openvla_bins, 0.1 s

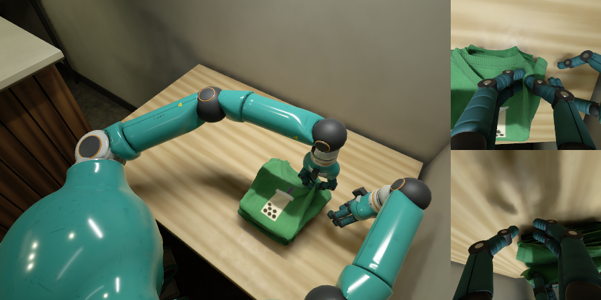R 328 178 784, -26 36 90, -78 47 -41, 24, tips 0 -21 146, 12 20 147, -12 20 146. L 257 98 772, 16 55 82, 79 42 -44, 0, tips 0 7 144, 12 -9 146, -12 -9 146. Base. Camera 1578, -2 -62 -78

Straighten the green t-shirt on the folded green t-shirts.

127 128 129 129 127 128 49 128 128 128 128 128 128 128 128 128 126 127 126 128 132 126 0 128 128 128 128 128 128 128 128 128 128 128 128
